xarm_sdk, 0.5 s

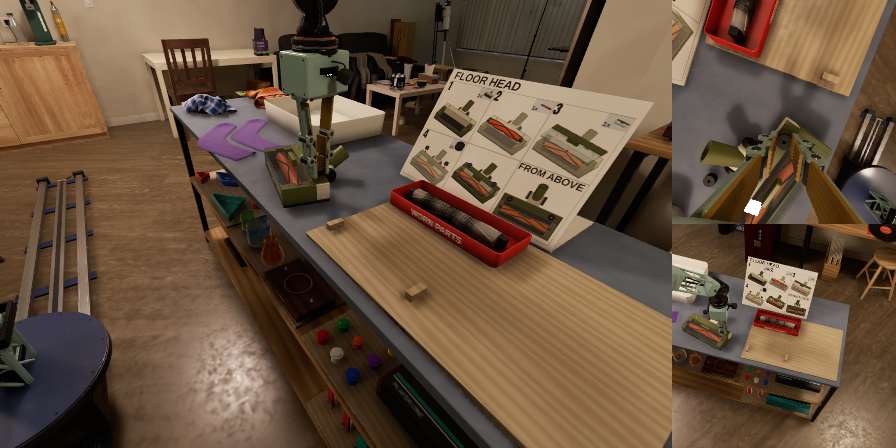R 848 -355 81, 0 0 -100, -98 -22 0, 25. Base. Camera 486 -966 391, 47 68 -56, 83 -56 1
arm.set_servo_cartesian([847.5, -354.6, 81.5, 179.9, 0.1, -77.2])
arm.set_gripper_position(121)
base.move(0.0, 0.0, 0.0)

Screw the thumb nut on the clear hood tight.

arm.set_servo_cartesian([847.7, -354.6, 81.4, 180.0, 0.1, -123.9])
arm.set_gripper_position(76)
